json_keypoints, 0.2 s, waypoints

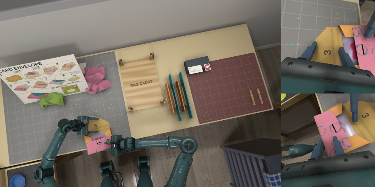R 357 52 835, -2 71 -71, 99 -7 -10, 30. L 492 105 817, -7 -64 -76, -99 11 0, 66. Base. Camera 440 -162 2092, 16 -2 -99, -15 -99 0
{"right": {"points": [360.0, -32.8, 919.8, 332.5, 54.0, 837.7, 382.2, 50.5, 832.7]}, "left": {"points": [500.6, 182.0, 908.8, 449.0, 110.1, 817.1, 534.3, 100.2, 817.0]}, "base": [0.0, 0.0, 0.000]}

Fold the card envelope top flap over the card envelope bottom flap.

{"right": {"points": [351.4, -30.4, 916.7, 328.6, 58.1, 834.9, 377.9, 51.6, 829.4]}, "left": {"points": [504.4, 170.2, 898.8, 445.7, 102.9, 807.9, 530.0, 86.3, 806.2]}, "base": [-0.1, 0.1, 0.000]}
